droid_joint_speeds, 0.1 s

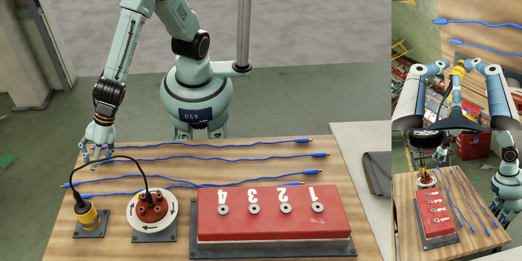R joints 28 20 111 -25 17 -75, 471 -305 150, 32 -37 -87, 37 90 -24, 33, tips 0 -24 147, 21 12 147, -21 12 147. Torso joints 285. Base. Camera 1177 102 960, -72 -7 -69, -3 100 -7

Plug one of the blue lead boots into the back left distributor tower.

[0.04, 0.20, 0.03, -1.75, 0.00, 1.09, 0.77, 0.000, 0.000, 0.000, 0.000, 0.000, 0.000, 0.000, 0.000, 0.000, 0.000, 0.000, 0.000, 0.00]
